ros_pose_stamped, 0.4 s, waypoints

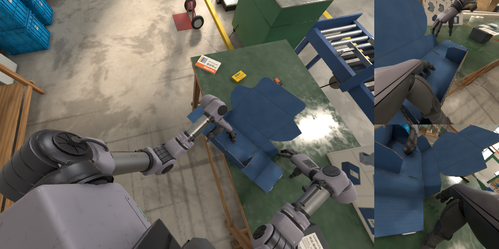R 612 -241 855, 0 1 -100, 51 86 0, 96, tips 15 -12 123, 26 106 124, 5 106 125, -16 106 122, -40 102 103. L 458 63 864, -55 -33 -77, -73 64 24, 96, tips 17 23 117, 27 -119 116, 5 -117 119, -17 -114 116, -41 -108 99. Base. Camera 199 41 1597, 25 27 -93, 73 -68 0
right_pose: {position: {x: 0.6121, y: -0.2407, z: 0.8545}, orientation: {x: -0.267, y: -0.964, z: -0.003, w: 0.003}}
right_gripper: {position: 0.0960}
right_thumb: {thumb_x: 0.0152, thumb_y: -0.0121, thumb_z: 0.1230}
right_index: {index_x: 0.0260, index_y: 0.1058, index_z: 0.1243}
right_middle: {middle_x: 0.0050, middle_y: 0.1063, middle_z: 0.1252}
right_ring: {ring_x: -0.0161, ring_y: 0.1063, ring_z: 0.1217}
right_little: {little_x: -0.0397, little_y: 0.1020, little_z: 0.1032}
left_pose: {position: {x: 0.4575, y: 0.0628, z: 0.8645}, orientation: {x: 0.425, y: -0.839, z: 0.027, w: 0.339}}
left_gripper: {position: 0.0960}
left_thumb: {thumb_x: 0.0174, thumb_y: 0.0228, thumb_z: 0.1174}
left_index: {index_x: 0.0274, index_y: -0.1190, index_z: 0.1165}
left_middle: {middle_x: 0.0050, middle_y: -0.1169, middle_z: 0.1186}
left_ring: {ring_x: -0.0169, ring_y: -0.1143, ring_z: 0.1165}
left_little: {little_x: -0.0411, little_y: -0.1081, little_z: 0.0990}
base: {forward: 0.0000, left: 0.0000, turn_left: 0.000}

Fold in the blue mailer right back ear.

right_pose: {position: {x: 0.5659, y: -0.1984, z: 0.8456}, orientation: {x: -0.161, y: -0.987, z: -0.003, w: 0.001}}
right_thumb: {thumb_x: 0.0153, thumb_y: -0.0122, thumb_z: 0.1234}
right_index: {index_x: 0.0262, index_y: 0.1059, index_z: 0.1244}
right_middle: {middle_x: 0.0050, middle_y: 0.1063, middle_z: 0.1249}
right_ring: {ring_x: -0.0160, ring_y: 0.1064, ring_z: 0.1216}
right_little: {little_x: -0.0400, little_y: 0.1017, little_z: 0.1030}
left_pose: {position: {x: 0.4492, y: 0.0669, z: 0.8530}, orientation: {x: 0.432, y: -0.827, z: 0.003, w: 0.361}}
left_gripper: {position: 0.0957}
left_thumb: {thumb_x: 0.0151, thumb_y: 0.0289, thumb_z: 0.1141}
left_index: {index_x: 0.0273, index_y: -0.1190, index_z: 0.1165}
left_middle: {middle_x: 0.0050, middle_y: -0.1164, middle_z: 0.1185}
left_ring: {ring_x: -0.0172, ring_y: -0.1134, ring_z: 0.1178}
left_little: {little_x: -0.0410, little_y: -0.1082, little_z: 0.0989}
